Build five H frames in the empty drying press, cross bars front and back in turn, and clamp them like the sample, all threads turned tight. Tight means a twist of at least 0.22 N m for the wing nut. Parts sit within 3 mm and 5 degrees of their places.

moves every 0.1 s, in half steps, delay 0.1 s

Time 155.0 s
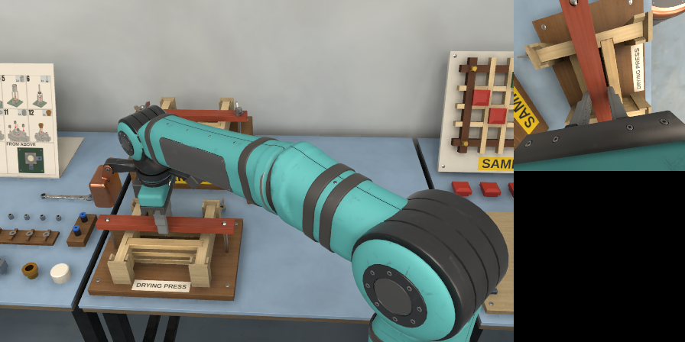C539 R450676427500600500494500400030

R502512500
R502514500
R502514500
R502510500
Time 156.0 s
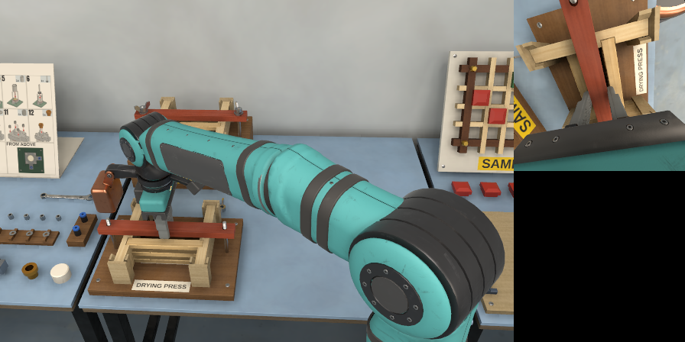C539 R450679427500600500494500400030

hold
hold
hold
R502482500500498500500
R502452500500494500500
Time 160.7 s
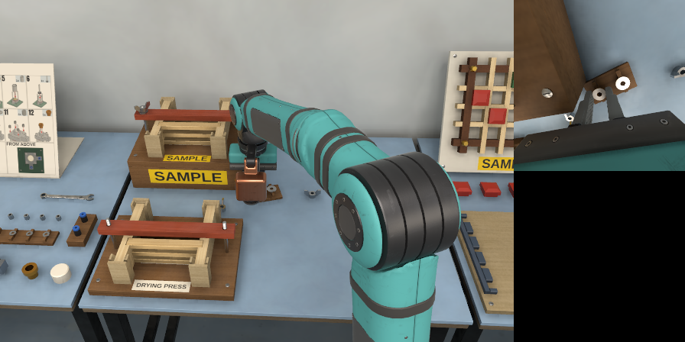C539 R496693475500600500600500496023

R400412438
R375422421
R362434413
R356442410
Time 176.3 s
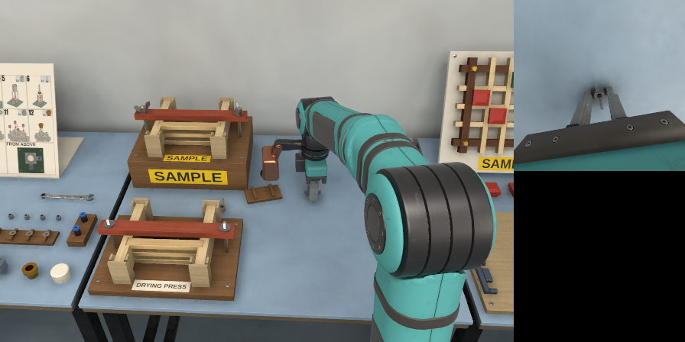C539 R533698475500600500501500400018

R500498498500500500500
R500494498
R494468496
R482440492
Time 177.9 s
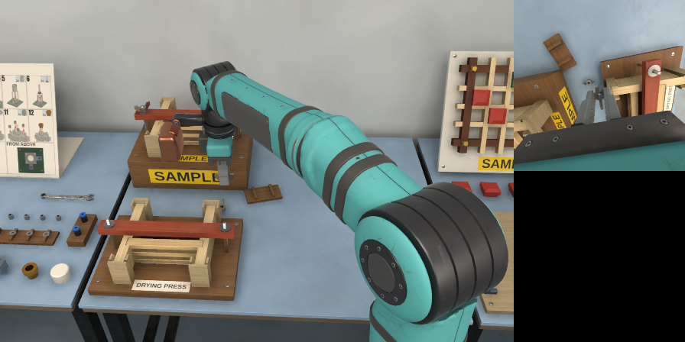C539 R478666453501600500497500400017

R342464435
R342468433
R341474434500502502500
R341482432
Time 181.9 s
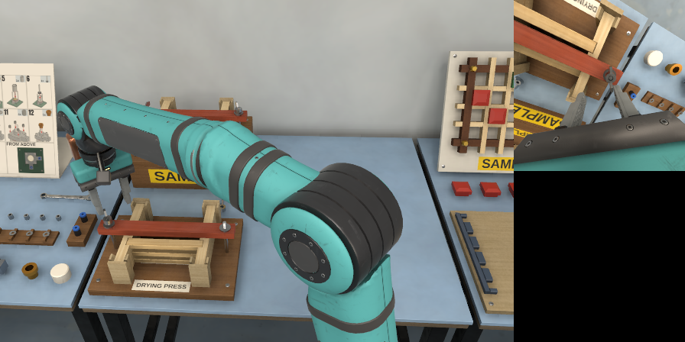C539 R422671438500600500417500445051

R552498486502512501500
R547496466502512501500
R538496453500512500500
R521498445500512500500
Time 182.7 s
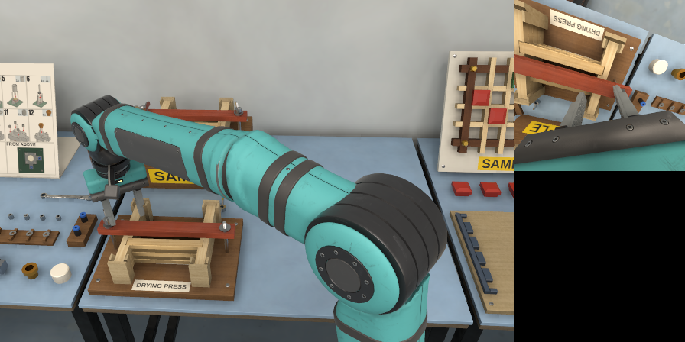C539 R430671428500600501410501457050

R459498503499512502500
R462498522498512499500
R469498537500512500500
R484498545500512500500
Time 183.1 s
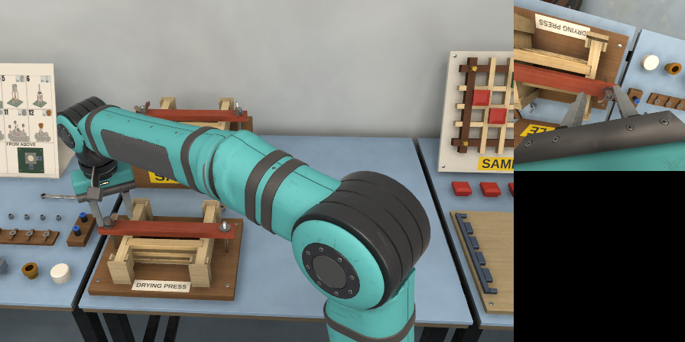C539 R424671429501600500407501463050

R500498549499512502500
R518498543499512502500
R532498530500512500500
R543496510502512501500
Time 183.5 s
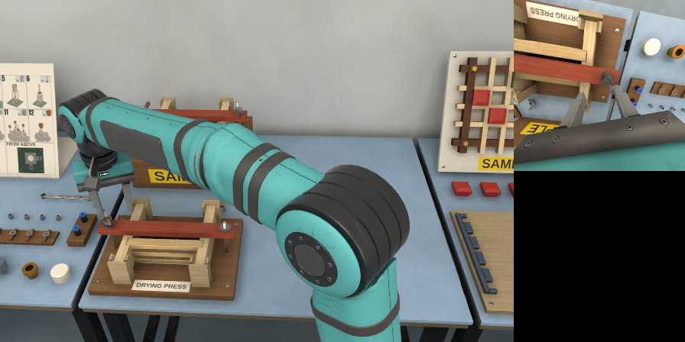C539 R423671436500600499405500469050

R547496492502512501500
R544496471502512501500
R537496456500512500500
R521496444500512500500
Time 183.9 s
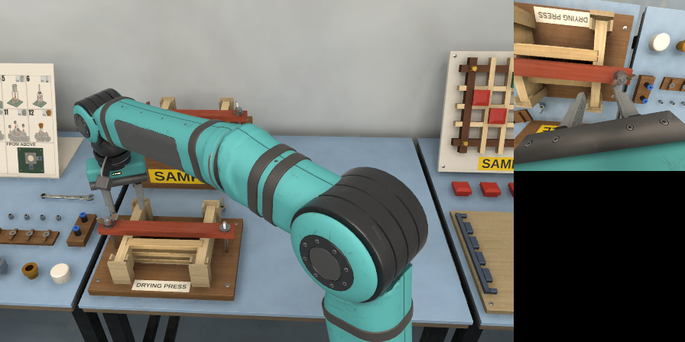C539 R430671435500600500403500476050

R506498440500512500500
R488498444500512500500
R474498456500512500500
R464498477500512500500
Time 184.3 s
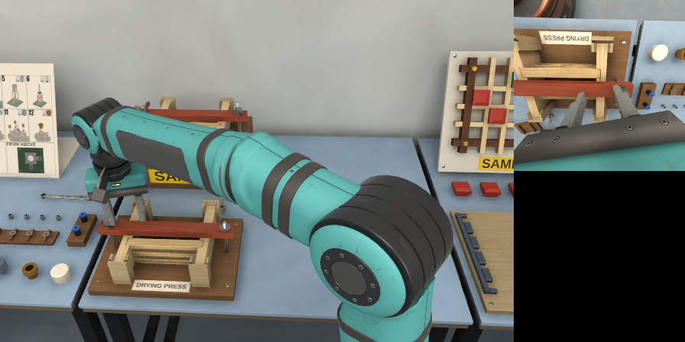C539 R431671426500600500402500482050

R458500495500512500500
R463498515500512500500
R473498533500512500500
R486498533
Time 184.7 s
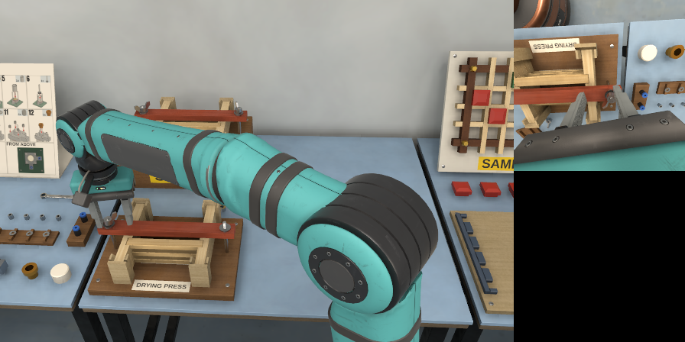C539 R425671426500600501401500489050

hold
hold
hold
hold
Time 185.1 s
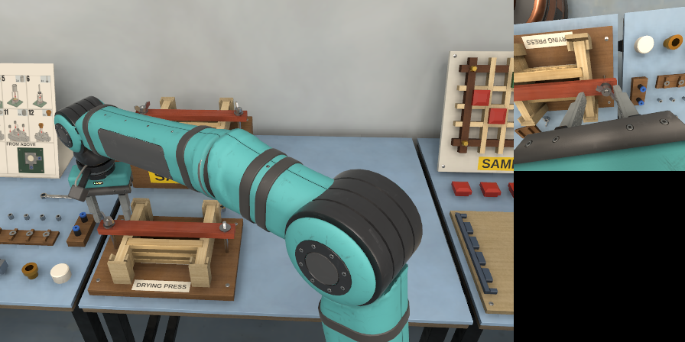C539 R423672429500600500400500492050

R502496518
R505496535
R517496542
R527498534
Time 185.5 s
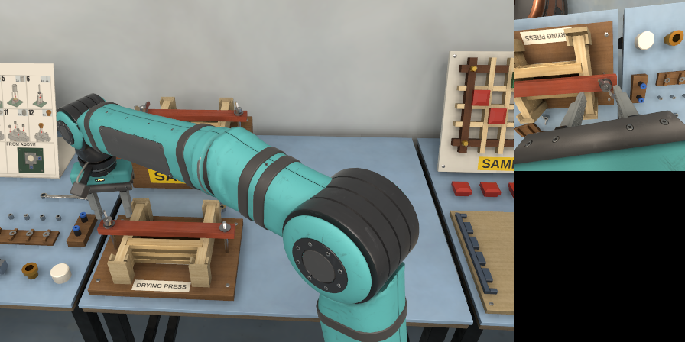C539 R423671432500600500400500492050

R539498517
R544496498
R542496477
R535496461
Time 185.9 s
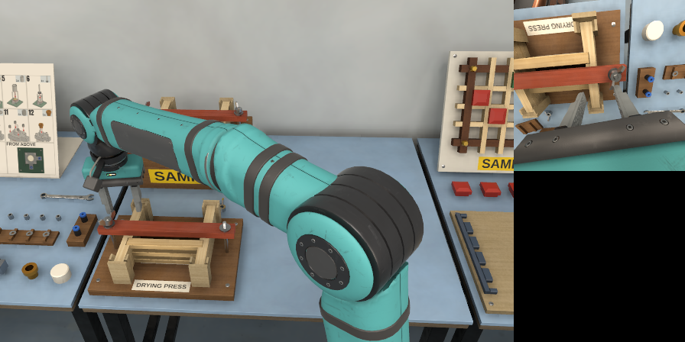C539 R428672435500600500400500492051

R522498450
R507498444
R488498447
R475498456
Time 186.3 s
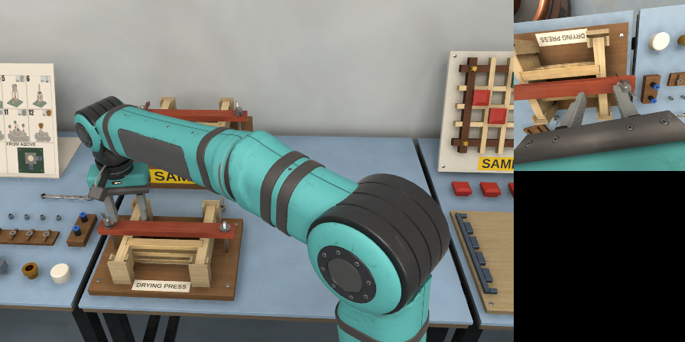C539 R432672428500600501400500492050

R464498475498500500500
R460500493
R461498515
R465498531
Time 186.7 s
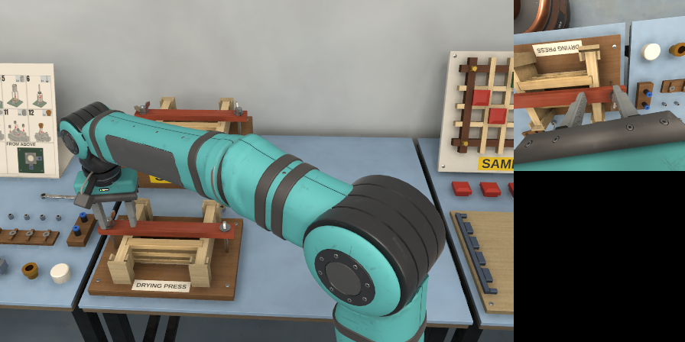C539 R426672425501600500400501492050

R480498545
R494498552
R512498551
R524496544
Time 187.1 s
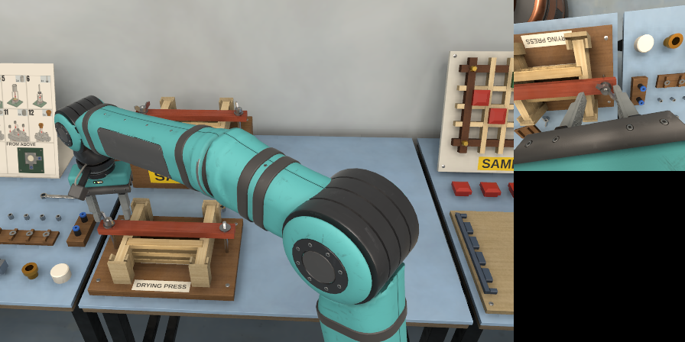C539 R423672431500600500400500492050

R536496527
R543496510
R543498485
R539498469
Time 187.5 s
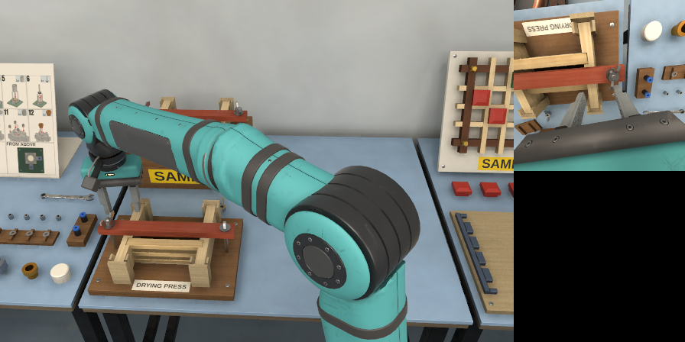C539 R428672436500600500400500492051

R528498452
R514498445
R496498446
R482498450
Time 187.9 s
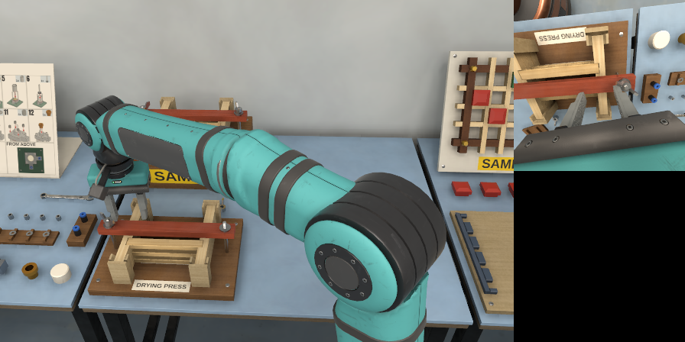C539 R432672429500600500400500492050

R469498465
R463498485
R463498507
R468498524
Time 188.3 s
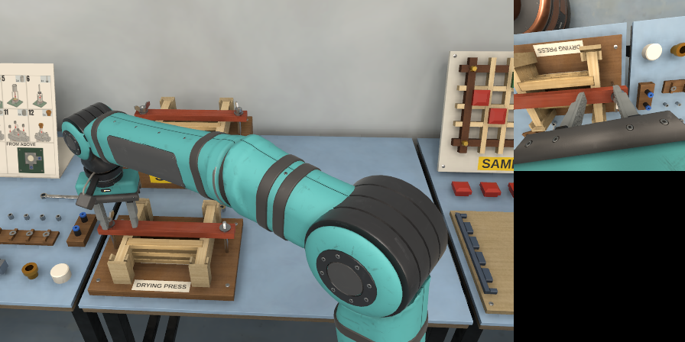C539 R427672424500600500400500492050

R480498525
R491498517
hold
hold
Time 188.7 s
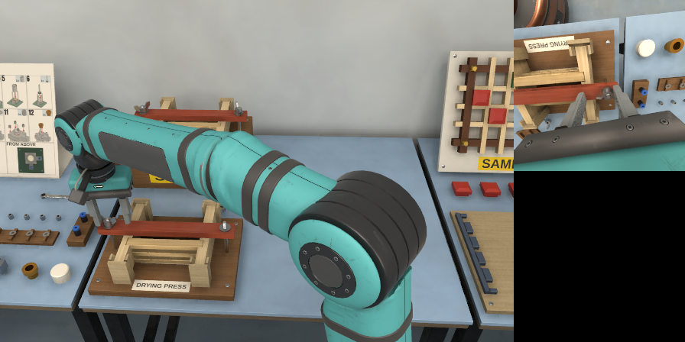C539 R423672427500600500400500492050

hold
R502472500
R504450500
R517430509502492500500
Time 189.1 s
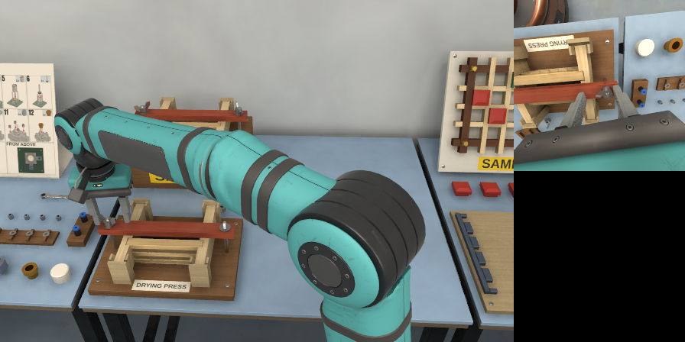C539 R423671428500600500400500492050

R535426519502480500500
R569444542500458500500
R599468564500436500505
R624496581500414500500
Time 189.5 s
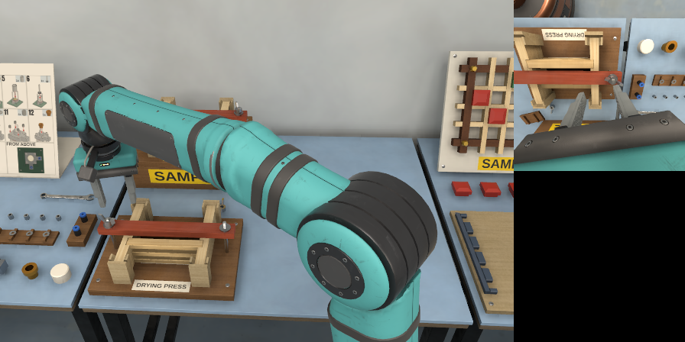C539 R429661432500600500402500479050

R636514588500398500500
R639530588500390500500
R641540588500386500500
R639550589500388500500
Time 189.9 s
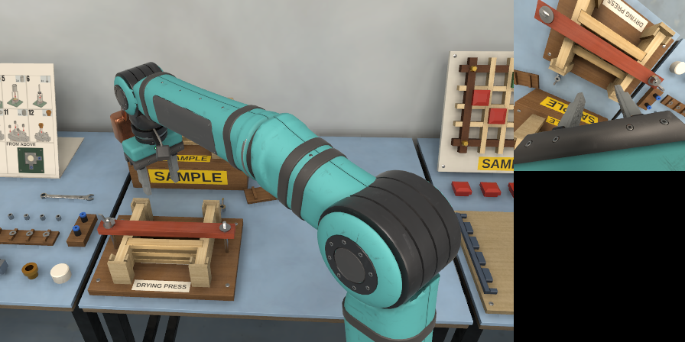C539 R450663446500600500427500431055

R634558586501394499500
R620574577502410499500
R600588564502430499500
R568596541500456500500
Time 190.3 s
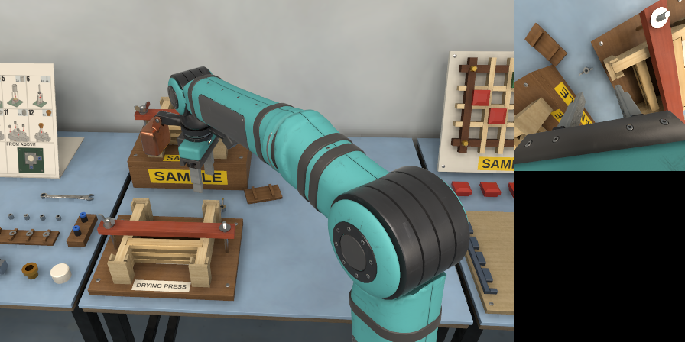C539 R470674459500600500475500403055

R537592521
R515566506
hold
R502512498502500500500
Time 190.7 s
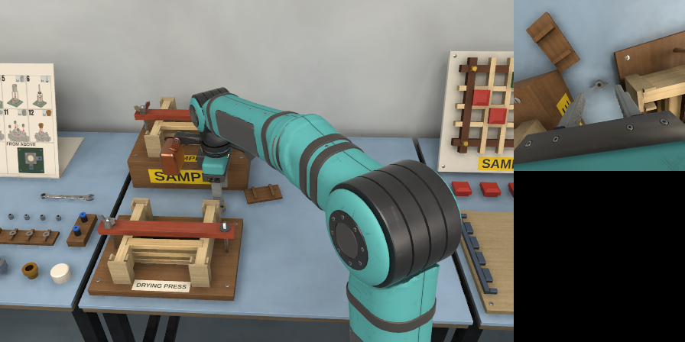C539 R477687463500600499489499401055

hold
hold
hold
R502518500
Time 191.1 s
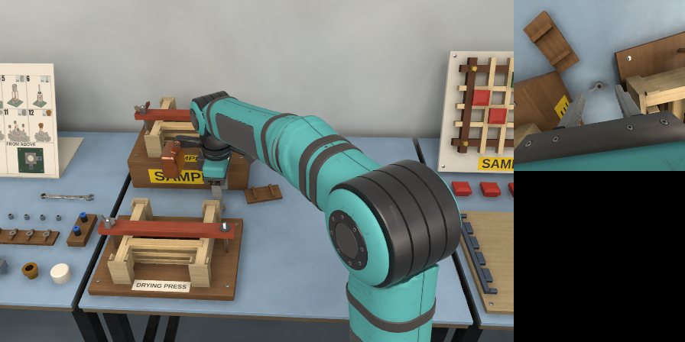C539 R477688463500600500488500401055

R502538500
R502550500
R500548498
R502534498
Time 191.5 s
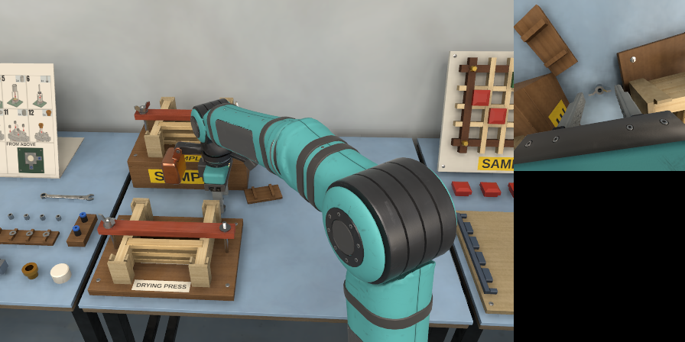C539 R477694464500600500488500401055

R502522498
R502512498
hold
hold
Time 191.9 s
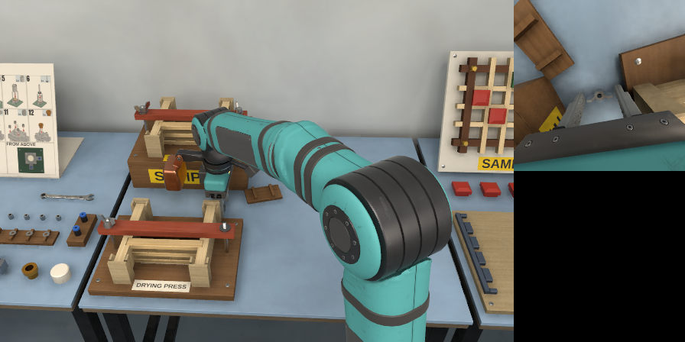C539 R477698463500600500488500401055

hold
hold
R502496498500500500478
hold
hold
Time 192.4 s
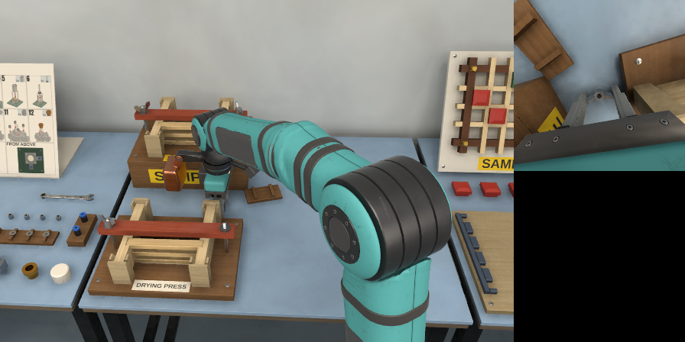C539 R476698463500600500488500401042

hold
R502482500
R502456500
R504420496
R505388487500498500500
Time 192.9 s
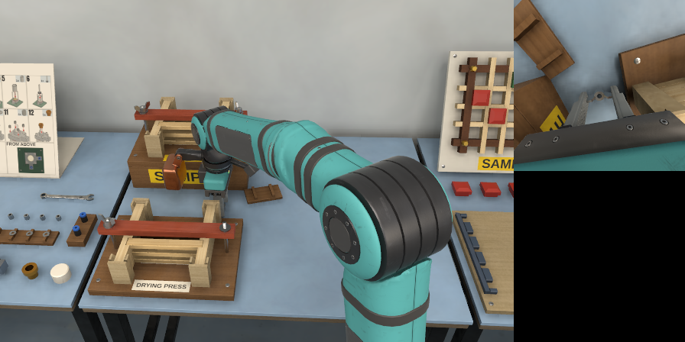C539 R476696464500600500488500401041

R506370467
R509370441500496500500
R512382408500496500500
R518402382500494500500
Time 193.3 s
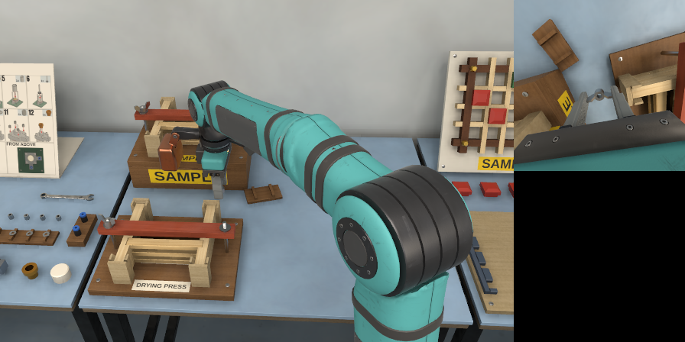C539 R477678460500600500489500401041

R519428366
R521456358498496500500
R519484368498496500500
R518510390
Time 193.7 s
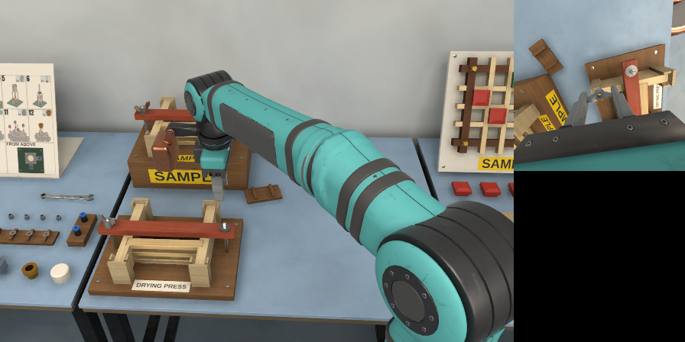C539 R480665440500600501492501400041

R513520423
R507518455
hold
hold
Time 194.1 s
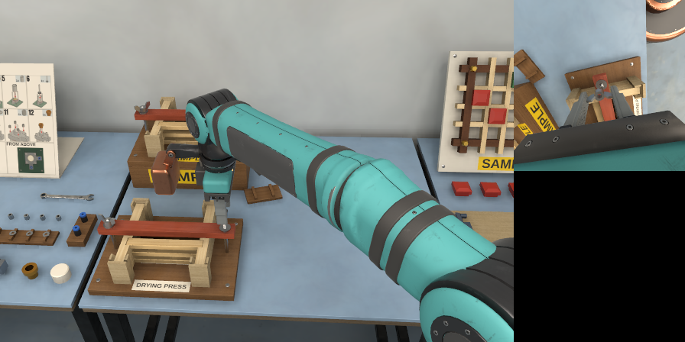C539 R482667426500600500493500400041

hold
R502496498
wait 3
R504496498
hold
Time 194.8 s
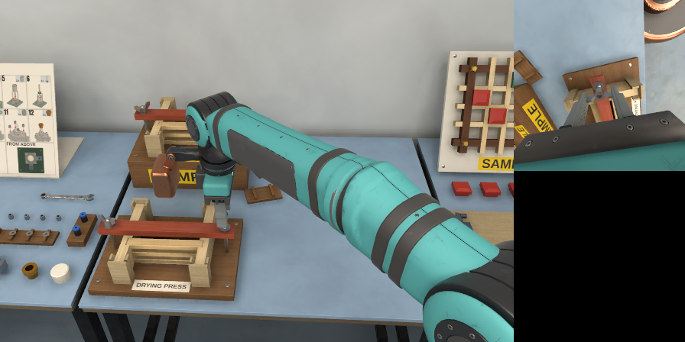C539 R482668425500600500493500400041

hold
hold
hold
R500510500
R502520500
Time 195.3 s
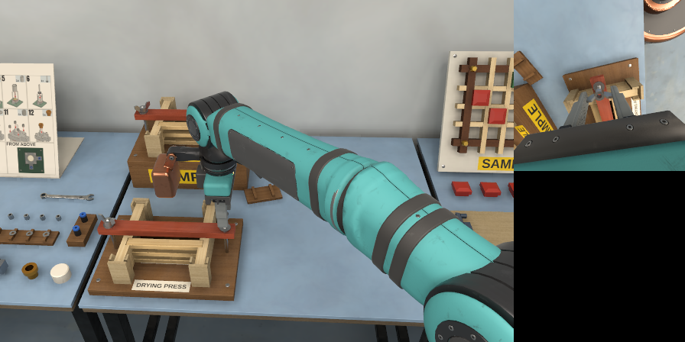C539 R482668425500600500493500400041

R502526500
R502524498
R502520498
R500518498
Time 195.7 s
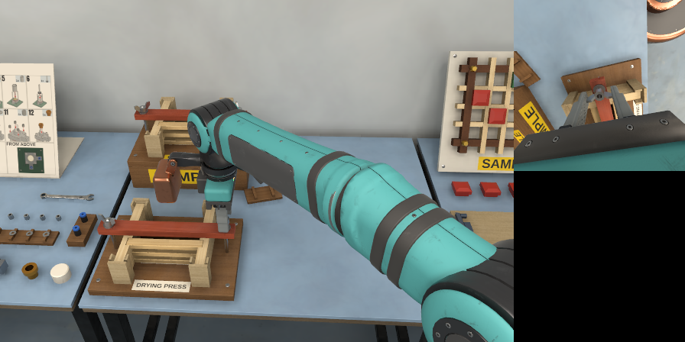C539 R482671425500600500493500400041

R500518498
hold
hold
hold
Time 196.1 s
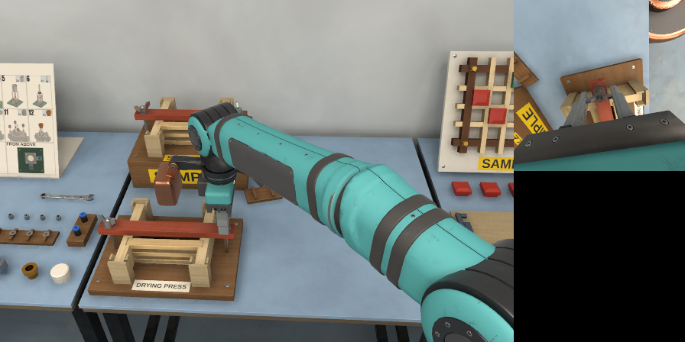C539 R482674425500600500493500400041

R502498498
hold
R502498498500526500500
R502498498500568500500
R502498498500608500500
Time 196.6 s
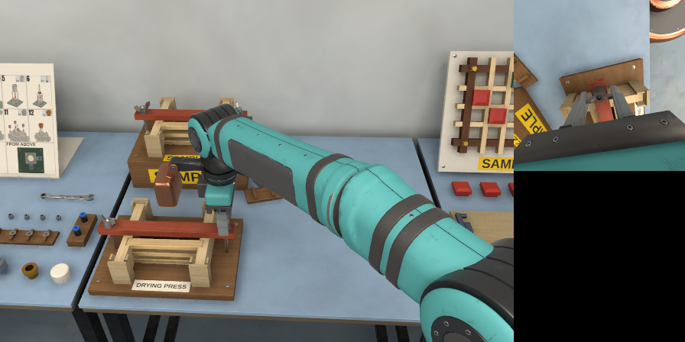C539 R482674425500600500491500400041

R502498500502632500500
R502498499502626499500
R502498499502588499500
R502498499500548500510
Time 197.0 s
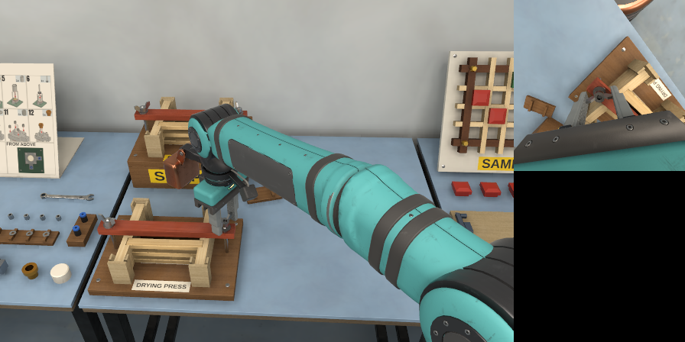C539 R482674425500600500435500424041

R501498499500518500509
hold
hold
R495492506500494500500
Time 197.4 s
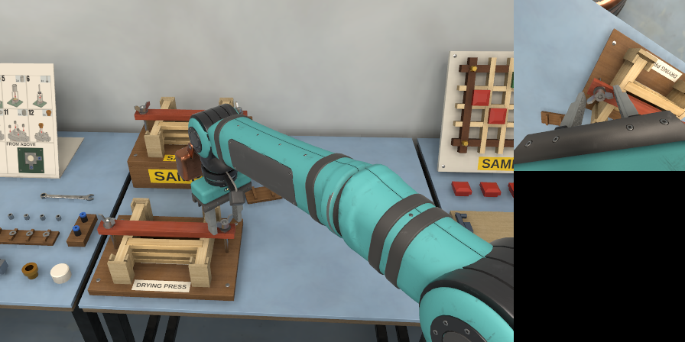C539 R482674425500600500420500440050

R479482532500480500500
R474476553500466500500
R492480568500458500500
R521488561501454501500
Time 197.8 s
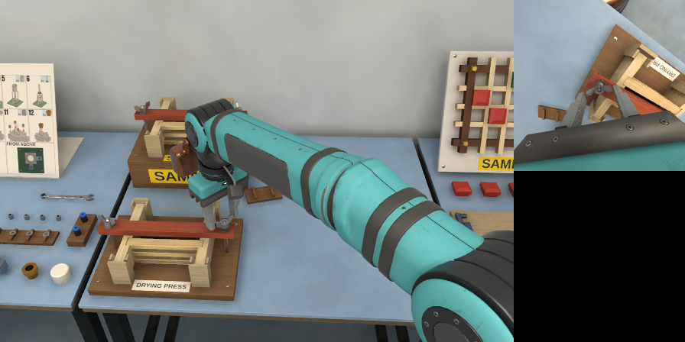C539 R480672429500600500425500434050

R542494540501454501500
R551494516501454502500
R551496494500454500500
R545496482502454499500
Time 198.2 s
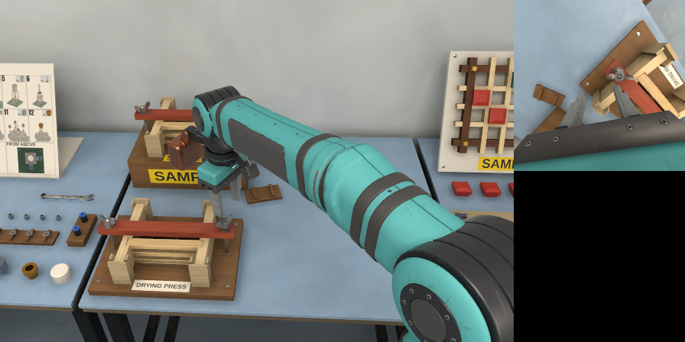C539 R484671437500600500444500417050

R536498470502454499500
R521498462500452500500
R500498459500452500500
R479498463500452500500
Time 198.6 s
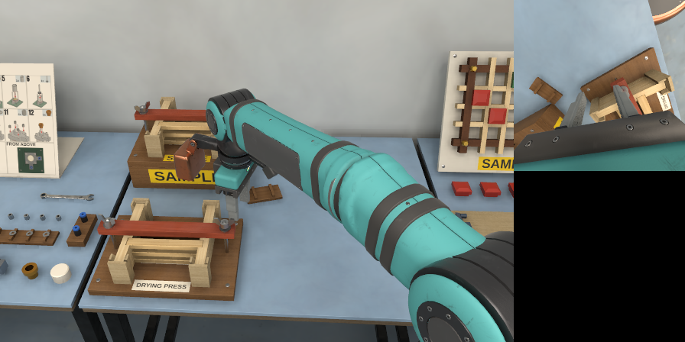C539 R490671433500600500467500406050

R458500468500454500500
R443500479500454500500
R434500493498454500500
R434500507498454500500
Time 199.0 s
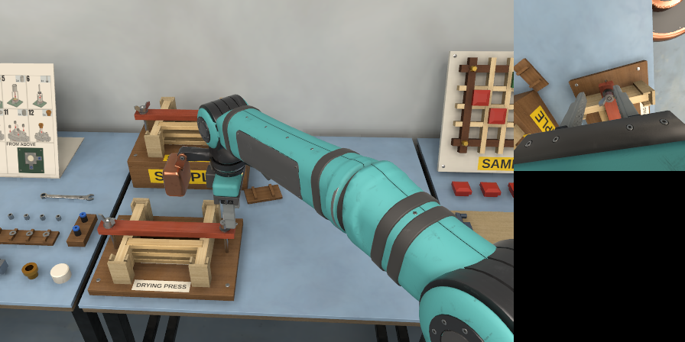C539 R485671429500600501492501400050

R442500520498454500500
R458498530500454500500
R482498536500454500500
R503498537500454502500
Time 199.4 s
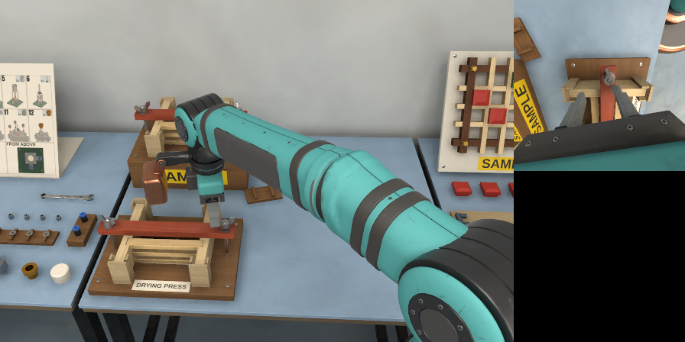C539 R475671431501600500518500402051

R525498533500454502500
R539498523502454501500
R545498507502452501500
R542496491502452501500
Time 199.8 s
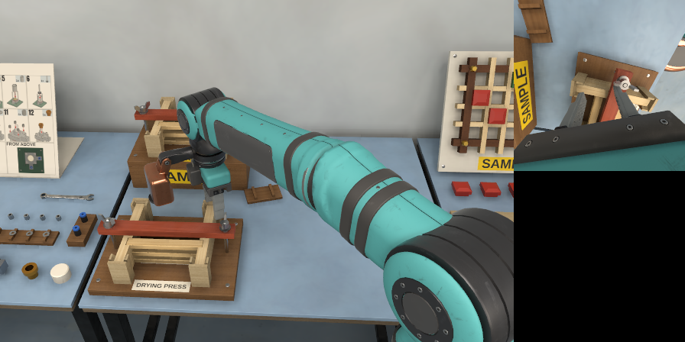C539 R477672436500600499542499409050

R532498474500452500500
R514498459500454500500
R495498449501454498500
R483498449501458498500
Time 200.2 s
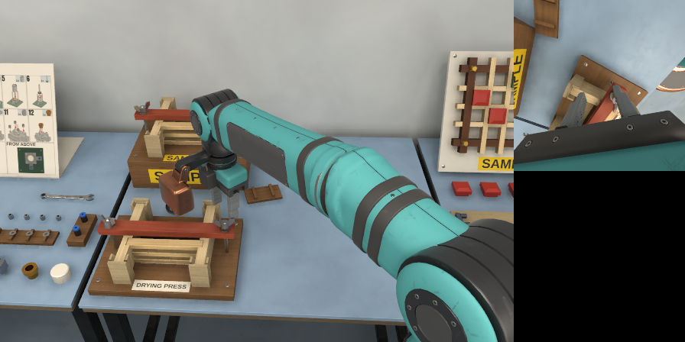C539 R482672434500600500564500424050

R484498462499472499500
hold
hold
hold
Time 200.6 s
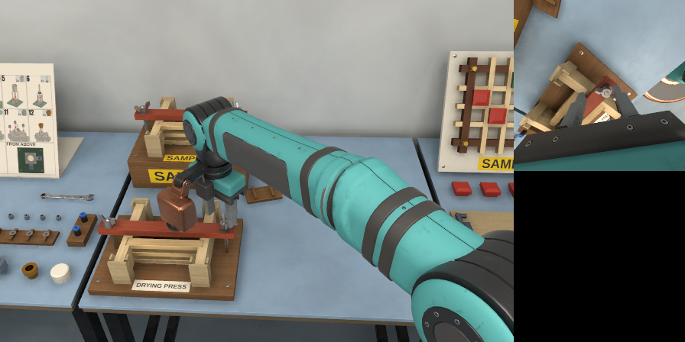C539 R480672428500600500577500437050

hold
R487496484500494500500
R473496473500488500500
R459498474501484502500
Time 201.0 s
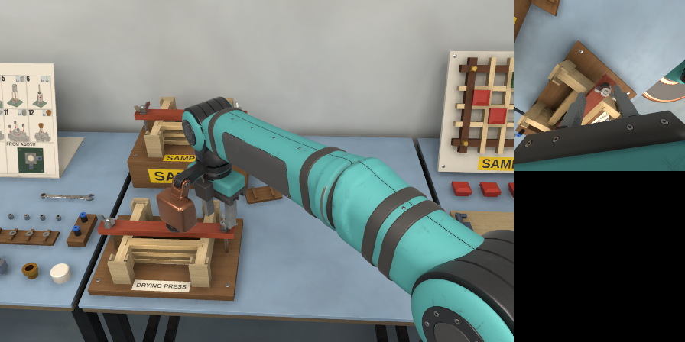C539 R479672427500600500578499437050

R455498484501482502500
R460500507500482500500
R469498522500482500500
R484498537500482500500
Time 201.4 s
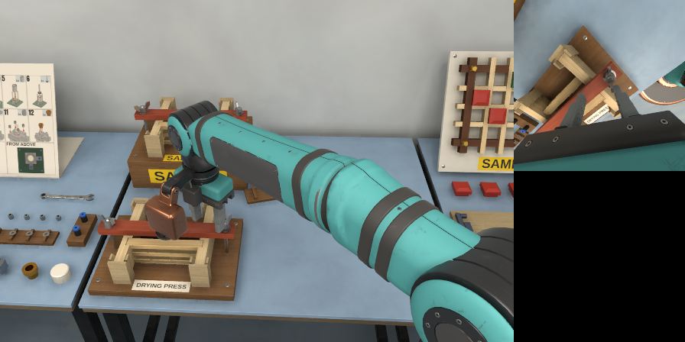C539 R473672424500600500583500445051

R498498546500482500500
R517498545500482500500
R529498539501482502500
R540498524501480502500
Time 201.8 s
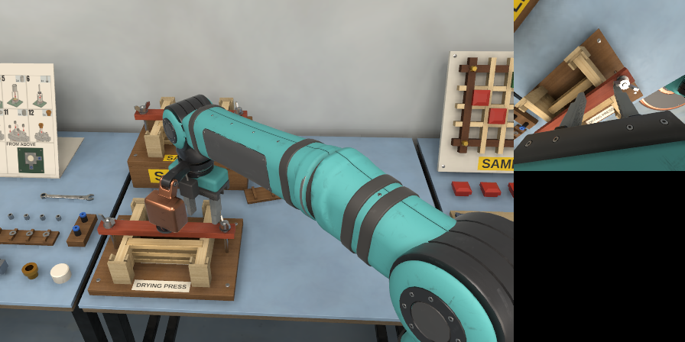C539 R471672431501600500588499453050

R544498507501480502500
R540498486500480500500
R534498468500482500500
R522498453502482499500
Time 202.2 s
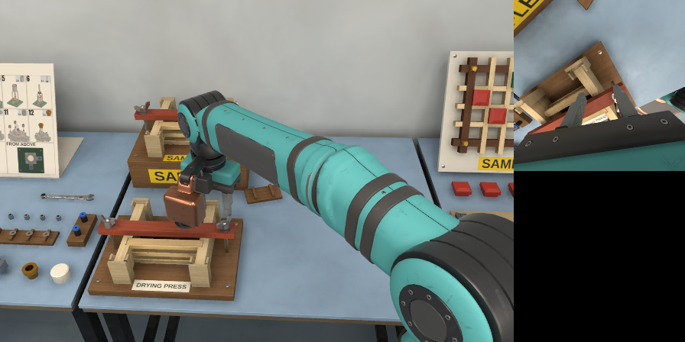C539 R477672433500600500593500463050

R508498442502482499500
R490498440499482498500
R476498444499482498500
R465498458498482499500
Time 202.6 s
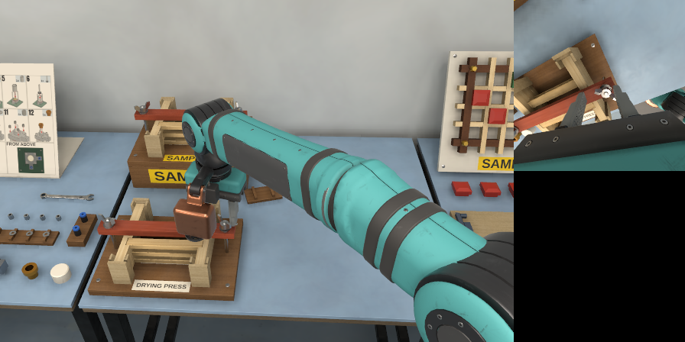C539 R479672426500600501596500473050

R459498475500482500500
R460498497500480500500
R464498515500480502500
R475498533500482502500
